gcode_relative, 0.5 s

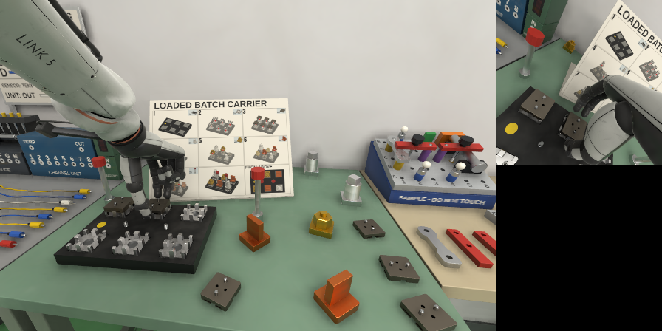R 573 180 884, 0 0 -100, 100 4 0, 61, tips 21 25 177, 34 108 178, 9 108 178, -14 58 87, -31 56 79. Base. Camera 127 -115 1180, 91 13 -40, 14 -99 -1

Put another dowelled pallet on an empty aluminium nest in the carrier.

G91 G1 X-11.1 Y-31.0 Z69.8 A-0.1 B0.0 C0.5 S61.4
M100 (ring) 0.2 -0.4 5.5
M100 (little) -0.1 0.5 2.9
